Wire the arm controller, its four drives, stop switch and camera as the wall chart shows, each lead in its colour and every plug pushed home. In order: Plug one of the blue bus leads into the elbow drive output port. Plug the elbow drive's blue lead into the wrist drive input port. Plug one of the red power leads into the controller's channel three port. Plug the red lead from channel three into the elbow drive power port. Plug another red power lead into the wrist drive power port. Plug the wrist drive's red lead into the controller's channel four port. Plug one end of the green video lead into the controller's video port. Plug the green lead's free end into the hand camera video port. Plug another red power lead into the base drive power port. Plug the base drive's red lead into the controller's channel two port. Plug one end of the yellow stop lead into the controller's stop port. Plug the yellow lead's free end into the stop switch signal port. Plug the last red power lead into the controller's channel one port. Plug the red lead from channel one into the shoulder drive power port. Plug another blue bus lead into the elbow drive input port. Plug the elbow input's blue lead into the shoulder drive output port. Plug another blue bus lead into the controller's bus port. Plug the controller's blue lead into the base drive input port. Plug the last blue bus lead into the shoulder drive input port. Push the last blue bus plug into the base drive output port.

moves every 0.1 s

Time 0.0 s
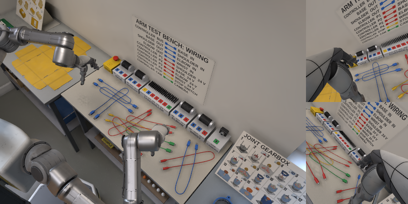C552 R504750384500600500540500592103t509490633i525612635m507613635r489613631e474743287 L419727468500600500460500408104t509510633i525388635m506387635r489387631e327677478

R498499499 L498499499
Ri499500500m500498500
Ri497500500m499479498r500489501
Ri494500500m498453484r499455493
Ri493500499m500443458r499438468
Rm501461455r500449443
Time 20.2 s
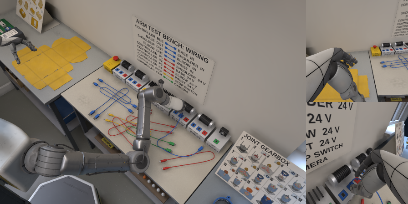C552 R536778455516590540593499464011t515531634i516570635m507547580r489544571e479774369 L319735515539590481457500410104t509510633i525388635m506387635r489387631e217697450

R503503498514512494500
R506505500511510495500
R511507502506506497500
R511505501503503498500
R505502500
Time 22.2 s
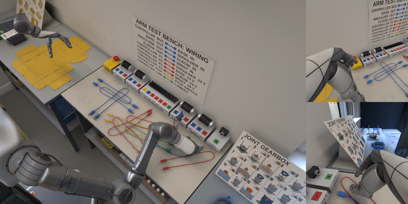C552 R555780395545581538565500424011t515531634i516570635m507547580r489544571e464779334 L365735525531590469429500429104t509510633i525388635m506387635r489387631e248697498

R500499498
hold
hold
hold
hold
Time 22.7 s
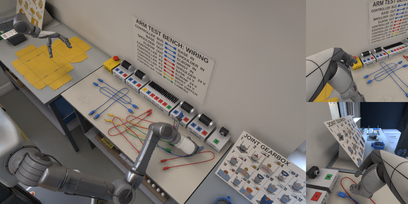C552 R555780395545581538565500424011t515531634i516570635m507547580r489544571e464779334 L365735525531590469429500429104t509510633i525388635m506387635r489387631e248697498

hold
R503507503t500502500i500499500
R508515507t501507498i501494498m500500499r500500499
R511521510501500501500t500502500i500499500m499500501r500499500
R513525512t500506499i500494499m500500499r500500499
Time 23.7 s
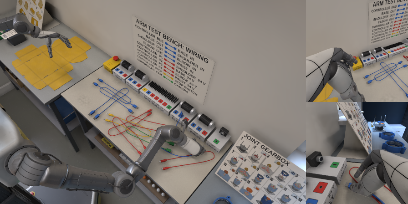C552 R565802405543581539565502424007t516534634i517568635m507547580r489543571e463780345 L365735524531590469429500429104t509510633i525388635m506387635r489387631e248697498

R504521504501500500500t500499500
R502516502
R501511500
R500505499
hold
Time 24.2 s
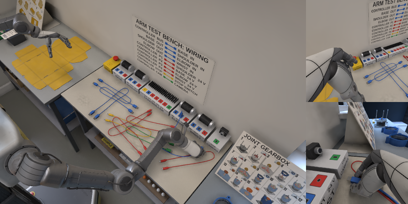C552 R567812407543581540565503424009t516532634i517569635m507547581r489543572e462782348 L365735524531590469429500429104t509510633i525388635m506387635r489387631e248697498

hold
Rt500502500i500499500
Rt501505500i500495500
hold
Rt501505500i501495500
Rt501506498i501494498
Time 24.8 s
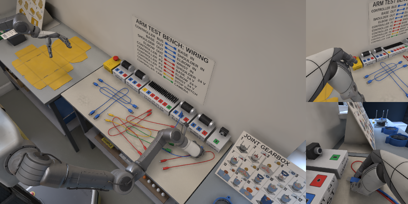C552 R567812407543581540565503424004t516536635i517565636m507547581r489543572e462782348 L365735524531590469429500429104t509510633i525388635m506387635r489387631e248697498

Rt502519493i503481493m500500497r500500497
Rt504531486i506470485
Rt504535483i507467482m500500496r500500497
Rt504534484i507466482m500500497r500500497
Rt503531486i506469485m500500497r500500497
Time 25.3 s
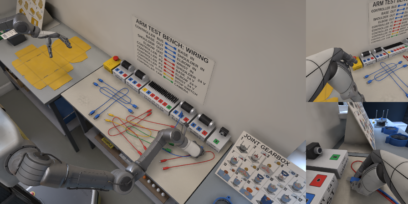C552 R567812407543581540565503424001t517538634i517563635m507547576r489543567e462782348 L365735524531590469429500429104t509510633i525388635m506387635r489387631e248697498

Rt502523491i504477490m500500497r500500497
Rt501515495i502485494m500500497r500501497
Rt501515495m500500497r500501497
Rt501517494i503482494m500500497r500501497
R500499499t501516495i503484495m500500497r500501497
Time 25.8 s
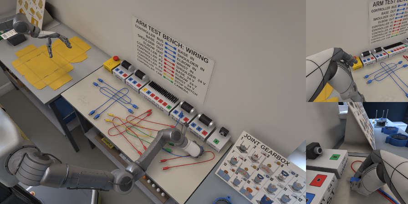C552 R567812407543581540565503424002t516537634i517564635m507547571r489545562e462782348 L365735524531590469429500429104t509510633i525388635m506387635r489387631e248697498

R499493499t501516495m500500497r500501498
R499486498t501516495m500501497r500502499
R498479497501500499500t501516495i502484494
R496473495503500497500t501516495m500501499
R492468492506500493500t501516495e499503482
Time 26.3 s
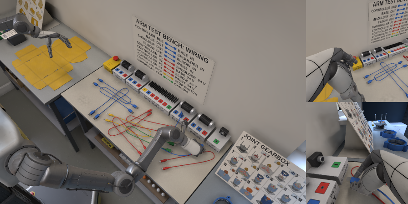C552 R566801405546578543565503424003t516537634i517564635m507548568r489547560e462781346 L365735524531590469429500429104t509510633i525388635m506387635r489387631e248697498

R490465489509500489500t502518493i503482493e495508475
R489466487511500488500t502522492i504479491e492511474
R489467487512500487500t503525490i505476489e490511476
R490469489511500488500t503528488i505473487e490509480
R491470491510500489500t503532486i506470485e492507485
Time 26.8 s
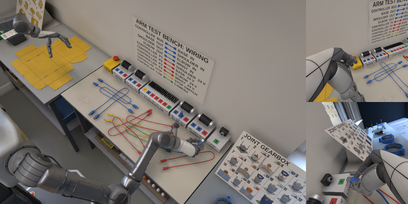C552 R561783400561556556566503425002t516538634i517563635m507549568r489547560e458786332 L365735524531590469429500429104t509510633i525388635m506387635r489387631e248697498

R493474493508500491500t504535484i507467483e495505489
R494480494505500494500t504534484
R497488496503500497500t504532486i506470485
R499496498t502524490i504477490m500500499r500500499
Rt501515495i502485495
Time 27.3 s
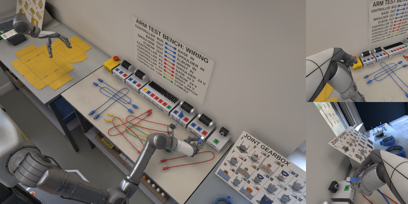C552 R559775398565547559566503425002t516538634i522563636m507549567r489547560e456788328 L365735524531590469429500429104t509510633i525388635m506387635r489387631e248697498

Rt501515495
Rt502515495i499484494
Rt502515495m500500501
Rt502515495
R500499498t502515495
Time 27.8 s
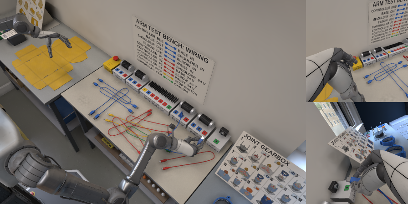C552 R559775398565547559566503425002t516538634i518564636m507548568r489547560e456788328 L365735524531590469429500429104t509510633i525388635m506387635r489387631e248697498

hold
hold
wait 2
R499499506496495504500
R499499512491490508500
R499498513489488510500t502517494i502481493r500500501
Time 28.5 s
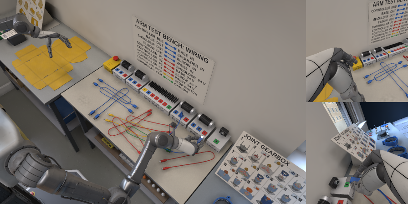C552 R559776401558555560571502430002t516538634i518564636m507548568r489547559e459785328 L365735524531590469429500429104t509510633i525388635m506387635r489387631e248697498

R499497511489488510500t503521493i503478491
R499497510489487509500t504524491i504475489e516478500
R499498510489487508500t504528488i504472486e516477501
R499498510488488508500t505531486i506469484
R499499510487488508500t505534484i507467483
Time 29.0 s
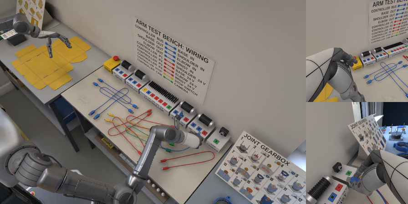C552 R558776406536574558584502446002t516538634i517563635m507548568r489547560e467774329 L365735524531590469429500429104t509510633i525388635m506387635r489387631e248697498

R500498510487488507500t505534484
R500498509487488506500t505534484
R499498509487488506500t505534484
R499498509487488505500t505534484
R500498509487488504500t505534484
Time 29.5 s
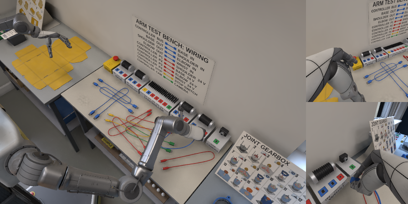C552 R557777412512591540595502468001t517538634i517563635m507548568r489547560e474763335 L365735524531590469429500429104t509510633i525388635m506387635r489387631e248697498

R499499510487488504500t505534484
R499500510486488503500t505534484
R499500510486488502500t505534484
R499500510486489501500t504531486i506470485
R498500510486489501500t504527488i505473487
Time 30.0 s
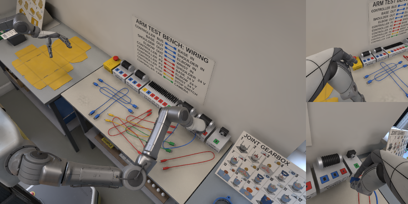C552 R557778417500599516599502489001t517538634i517563635m507548568r489547560e478754344 L365735524531590469429500429104t509510633i525388635m506387635r489387631e248697498

R498500510486488500500t503524490i504476489r500500499
R498501509486488500500t503520492i503479491
R498501509486488499500t502515495i499484494m500500499
R498501510486488498500
R498502510486488497500
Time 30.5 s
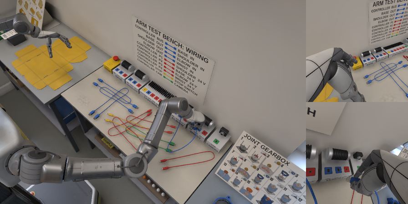C552 R556779422500599488599501512003t516537634i517564635m507549567r489547560e479748354 L365735524531590469429500429104t509510633i525388635m506387635r489387631e248697498

R498502510487489497500m500500501
R498502510487489497500
R497503510487488496500
R497504509487488495500
R497503509487488494500
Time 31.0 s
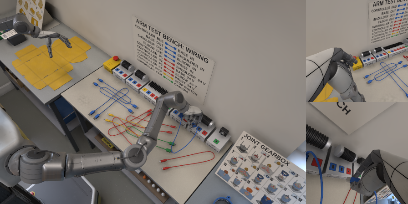C552 R556781427512592464594501534003t516537634i518564635m507548568r489547559e478746362 L365735524531590469429500429104t509510633i525388635m506387635r489387631e248697498

R497504509487488494500
R498505509488488494500
R498505509488488493500e498500508
R497506509488488492500e498501506
R497506509489488492500
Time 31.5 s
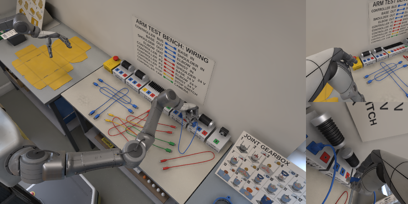C552 R556783431531580449585500552003t516537634i518564635m507548568r489547559e477746365 L365735524531590469429500429104t509510633i525388635m506387635r489387631e248697498

R498508509489488492500
R499509509490488491500
R499510509490489491500
R500512509492491492500t504518494i502483493r500500501
R502515510495493494500t504516495i502485494
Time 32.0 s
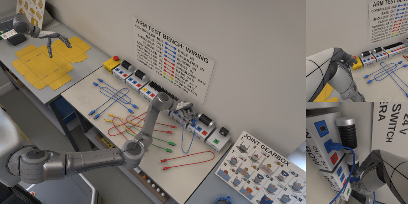C552 R556788438556560443571500571002t516537634i517564635m507548568r489547560e475750367 L365735524531590469429500429104t509510633i525388635m506387635r489387631e248697498

R503515509498496497500t504518494i503483494
R504512506t504518494
R502506503t502522492i503479491
Rt502516495i502483494
Rt501516495
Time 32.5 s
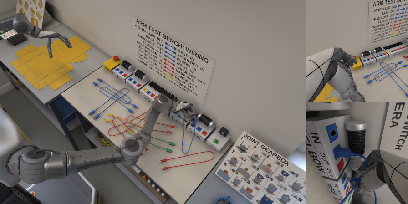C552 R558793441560558444568500573002t516537634i517564635m507549568r489547560e473752372 L365735525531590469429500429104t509510633i525388635m506387635r489387631e248697498

Rt502517494
Rt502517495i502483494
Rt502517495
Rt502517495
Rt502517494
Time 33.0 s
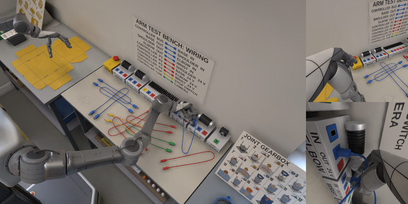C552 R558793441560558444568500573002t516537634i518564636m507549568r489547560e473752372 L365735525531590469429500429104t509510633i525388635m506387635r489387631e248697498

R500500498501500498500t501517494
R500502498504500496500t501517494
R500503499505501497500t501517494
R500503498t501517494
R500502499t501517494
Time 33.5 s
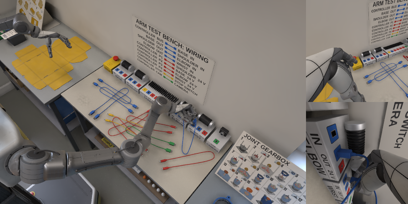C552 R558795441561558447569494572002t516538634i518564636m507549568r489547560e473754370 L365735524531590469429500429104t509510633i525388635m506387635r489387631e248697498

R500502499500500499500t501517494
R499503499t501517494
R499504499t501517494
R499503499t501517494
Rt502519493i503480492
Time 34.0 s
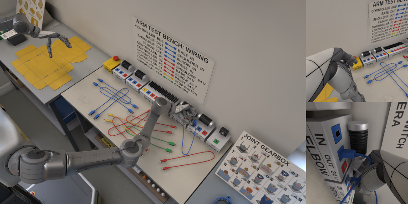C552 R558796441562558447569493572002t516537634i518564636m507549568r489547560e472755371 L365735524531590469429500429104t509510633i525388635m506387635r489387631e248697498

Rt502523492i503477491
Rt503526490i504474489
Rt503531487i506470486
R500502498t504535484i507466483
R501505498t504536483i507465482
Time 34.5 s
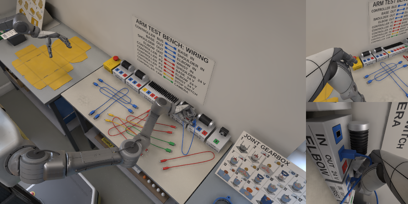C552 R558796441562558447569493572002t516538634i517563635m507549568r489547560e472755371 L365735525531590469429500429104t509510633i525388635m506387635r489387631e248697498

R501506498t504536483
Rt504536483
R500504498t505536483
Rt505536483
R501505497t505536483
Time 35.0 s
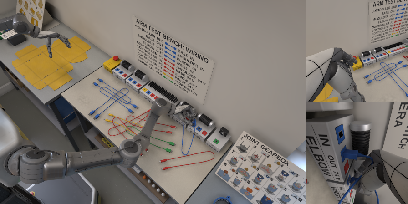C552 R558797441562558447569493572002t516538634i517563635m507549568r489547560e472756371 L364735524531590469429500429104t509510633i525388635m506387635r489387631e248697498

R502507497t505536483
R502508497t504536483
R502510497t505536483
R502510497t504536483
R502510496t504536483
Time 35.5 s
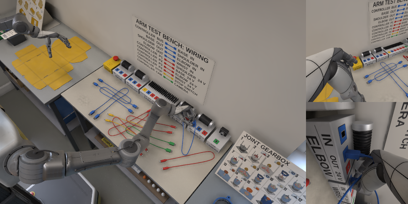C552 R558799441562557447569493572002t516538634i517563635m507549568r489547560e471756372 L364735524531590469429500429104t509510633i525388635m506387635r489387631e248697498

Rt504536483
Rt505536483
Rt504536483
Rt504536483
Rt504536483
Rt504536483 Li499500500m500502500
Rt504536483 Li497500500m499521498r499511501
Rt504536483 Li494500500m499547484r499545493
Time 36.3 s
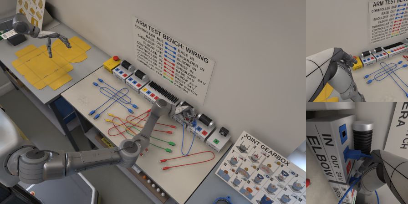C552 R558799441562558447569493572001t516538634i517563635m507549568r489547560e471757372 L364735524531590469429500429103t509510633i524387635m506395635r488390632e248697498

Rt504536483 Li493500500m500557458r500562468
Rt504536483 Lm501539455r501551444
Rt504536483 Lm501515469r502522452
Rt504536483
Rt504536483 Lm500501494r500500492
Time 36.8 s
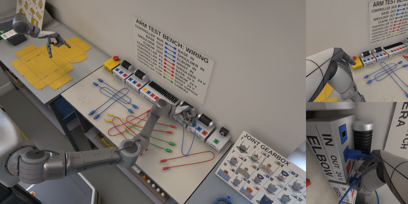C552 R558799441562558447569493572001t516538634i517563635m507549568r489547560e471757372 L364735524531590469429500429073t509510633i517389635m506453585r489457574e248697498

Rt504536483 Lt500498501i499501500m500500495
R501504497t504532486i506469485m500500501r500499501 Lt501494501i500504501
R499501497500500500500t501516494i502485494m499501504r500498505 Lt502491500i500506500
R499499497t499498499i500502499m499500507r500500507 Lt502490500i500507499
R499498497t499493500i499507500m500499506r500498509 Li500507499
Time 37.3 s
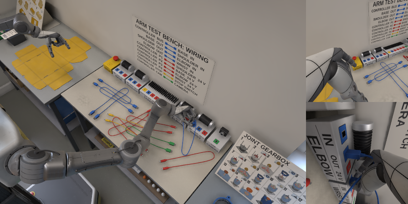C552 R558799441562558447569493573003t516537634i517565635m507549572r489545565e472756371 L365735525531590469429500429058t510500634i516398636m506453580r489457571e248697498

R498497497t498492500i499507500m500499504r500499505 Lt501495499i500508499
R498495497i499506500m500500502r500498503 Lt501493499i500509496
R496492500t500498500i500502500m500500502e501495502 Lt502491496i500510493
R492489503m500500502e502493503 Lt502490492i500509490
R488482504i500499500m500500502 Lt502491490i500509492
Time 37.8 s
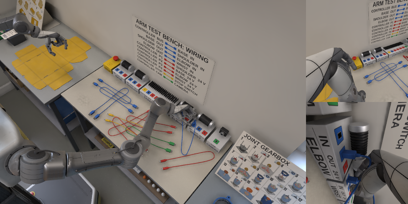C552 R556796442562558447568493573014t515530634i516572635m507548577r489543571e473754370 L365735524531590469429500429037t513487629i517414628m506453580r489457571e248697498

R485474503m500500502 Lt502491493i500509496
R483467496502499503500 Lt502490496i501509499
R481461486505498507500m500500502 Lt501492499i501507500
R479461477508496510500m500499501 Li501505500
R476464473510495513500e512483455 Lt500497500i500505500
